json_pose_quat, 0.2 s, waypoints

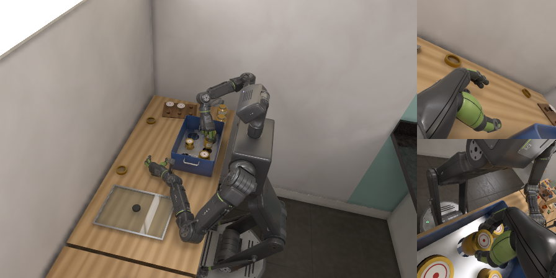R 248 -251 147, -1 0 -100, -48 87 1, 39, tips 14 17 125, 23 71 125, 6 70 125, -10 43 56, -22 42 51. L 492 -75 69, 18 -93 -31, -98 -19 -1, 76, tips 15 -1 124, 23 -92 126, 6 -93 125, -10 -40 66, -22 -39 60. Base. Camera 88 1067 1348, 9 -73 -68, -98 -20 9
{"right": {"position": [0.248, -0.251, 0.147], "rotation": [0.006, 0.250, -0.968, -0.003], "gripper": 0.039, "thumb": [0.014, 0.017, 0.125], "index": [0.023, 0.071, 0.125], "middle": [0.006, 0.070, 0.125], "ring": [-0.010, 0.043, 0.056], "little": [-0.022, 0.042, 0.051]}, "left": {"position": [0.492, -0.075, 0.069], "rotation": [0.371, 0.623, -0.516, 0.456], "gripper": 0.076, "thumb": [0.015, -0.001, 0.124], "index": [0.023, -0.092, 0.126], "middle": [0.006, -0.093, 0.125], "ring": [-0.010, -0.040, 0.066], "little": [-0.022, -0.039, 0.060]}, "base": [0.000, 0.000, 0.000]}

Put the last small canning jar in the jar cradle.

{"right": {"position": [0.248, -0.251, 0.138], "rotation": [0.004, 0.250, -0.968, -0.002], "gripper": 0.024, "thumb": [0.016, 0.048, 0.117], "index": [0.022, 0.055, 0.121], "middle": [0.006, 0.054, 0.119], "little": [-0.021, 0.041, 0.052]}, "left": {"ring": [-0.010, -0.040, 0.067], "little": [-0.022, -0.040, 0.059]}}
